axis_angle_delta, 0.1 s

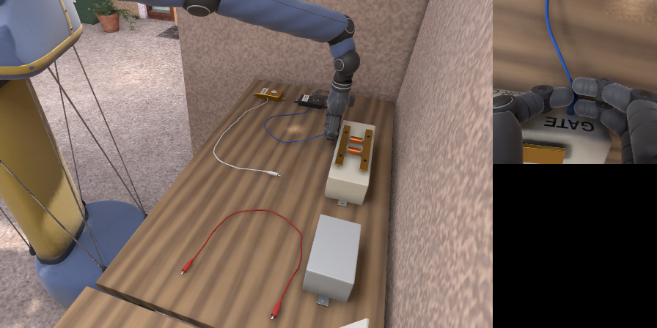R 1024 -42 38, -2 1 -100, 22 98 0, 0, tips 0 -13 159, 15 6 160, -15 10 160. Camera 748 -1027 707, -1 77 -63, 100 2 1

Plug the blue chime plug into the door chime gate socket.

position: 0.3 -0.3 0.0; rotation: -0.09 -0.81 0.58 0.2; thumb: 0.0 0.4 -0.5; index: 0.0 0.3 -0.3; middle: 0.0 -0.1 -0.4
